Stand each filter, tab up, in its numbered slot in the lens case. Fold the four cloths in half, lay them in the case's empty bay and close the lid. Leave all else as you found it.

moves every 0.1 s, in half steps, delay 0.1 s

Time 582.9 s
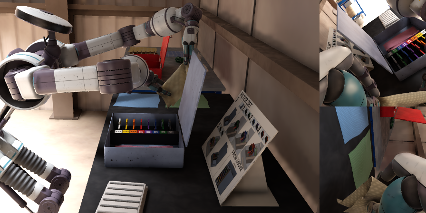C520 R518637685582557503497500600000t523555649i529572653m506570651e466579547 L539595689500600500497500600000t521449651i529431654m506433652e459581776

Ri500482494m500496499
Rt502518492m500495499
Rt502519492i499481493
Rm501495499
Rt503520491i499481492
Rt503521491i500480492
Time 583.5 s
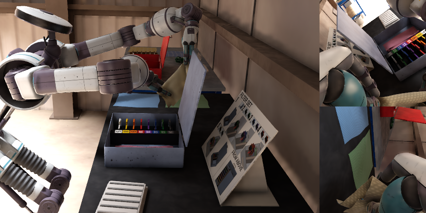C520 R518637685582557503497500600000t523555650i530571654m506568652e466579547 L539595689500600500497500600000t521449651i529431654m506433652e459581776

Rm500495498
hold
Ri499479492
Rm500494498
Rt503522490
Ri500479491
Rt503523490i500478491m501494497
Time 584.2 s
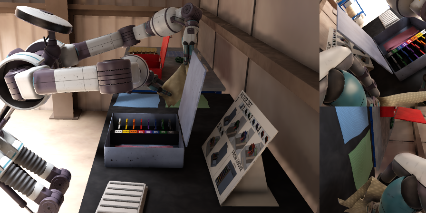C520 R518637685582557503497500600000t522554650i528571654m506567652e466579547 L539595689500600500497500600000t521449651i529431654m506433652e459581776

hold
hold
hold
hold
Rt504523489
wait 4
R484498498500500504500 L492502499
R468496498499500510500e494478499 L482506498500498500500
